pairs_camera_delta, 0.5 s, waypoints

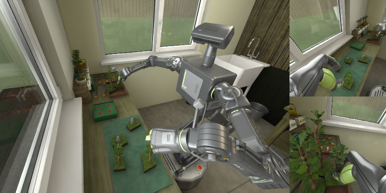R -257 -136 1269, -47 69 55, 2 -62 79, 5, tips 15 35 124, 24 54 126, 7 56 125, -10 43 56, -22 42 51. L 59 162 493, 1 45 89, 99 13 -8, 27, tips 15 -26 124, 24 -67 125, 6 -68 125, -10 -40 66, -21 -39 60. Base. Camera 707, 3 -82 -58

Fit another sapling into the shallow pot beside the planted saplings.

R: position x=+3 y=+5 z=+4 rotation rx=-0.9 ry=-1.2 rz=+1.6 grip=-5 thumb thumb_x=+2 thumb_y=+13 thumb_z=-4 index index_x=-1 index_y=-5 index_z=-2 middle middle_x=-1 middle_y=-9 middle_z=-5 ring ring_x=+0 ring_y=+0 ring_z=+0 little little_x=+1 little_y=-1 little_z=+0 | L: position x=+0 y=+0 z=+0 rotation rx=-0.2 ry=+0.0 rz=+0.4 grip=+1 thumb thumb_x=+1 thumb_y=+0 thumb_z=+0 index index_x=+0 index_y=-1 index_z=+0 middle middle_x=+0 middle_y=+0 middle_z=+0 ring ring_x=+0 ring_y=+0 ring_z=-1 little little_x=+0 little_y=+0 little_z=+0 | base forward=+0 left=-1 turn_left=+0.0
